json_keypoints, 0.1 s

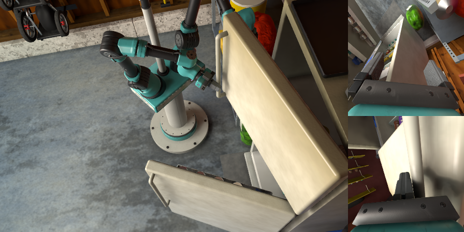R 549 -59 488, 92 21 -32, -23 97 -1, 0. L 460 277 436, 18 0 -98, -1 100 0, 94. Camera 1133 -679 1742, -43 25 -87, 68 72 -13
{"right": {"points": [438.3, -85.0, 526.6, 551.2, -69.2, 487.9, 546.7, -49.7, 487.8]}, "left": {"points": [438.7, 277.2, 554.4, 459.4, 334.2, 436.3, 460.6, 220.6, 436.3]}}

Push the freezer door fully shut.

{"right": {"points": [456.0, -30.8, 525.7, 569.6, -18.9, 487.6, 565.7, 0.7, 487.4]}, "left": {"points": [438.6, 277.4, 554.4, 459.4, 334.2, 436.3, 460.6, 220.6, 436.4]}}
